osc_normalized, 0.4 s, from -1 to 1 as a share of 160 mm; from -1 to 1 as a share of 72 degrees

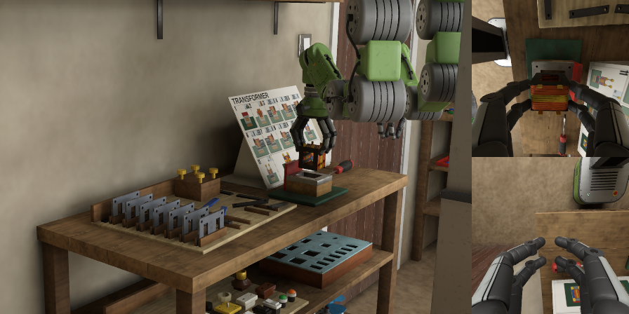R 326 -503 137, 0 0 -100, 1 100 0, 14, tips 18 -15 146, 18 15 146, -18 15 147, -18 -15 147. L 401 -124 141, 0 0 -100, 100 -1 0, 55, tips 18 34 146, 18 -37 146, -18 -36 146, -18 35 146. Base. Camera -511 1512 536, 57 -79 -22, -81 -59 2

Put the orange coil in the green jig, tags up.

[0.000, 0.000, 0.000, 0.000, 0.000, 0.000, 0.77, 0.000, 0.000, 0.000, 0.000, 0.000, 0.000, 0.000, 0.000, 0.000, 0.000, 0.000, 0.000, 0.038, 0.002, -0.068, 0.001, 0.001, -0.007, 0.36, 0.000, 0.000, 0.000, 0.000, 0.000, 0.000, 0.000, 0.000, 0.000, 0.000, 0.000, 0.000, 0.000, 0.000, 0.000]
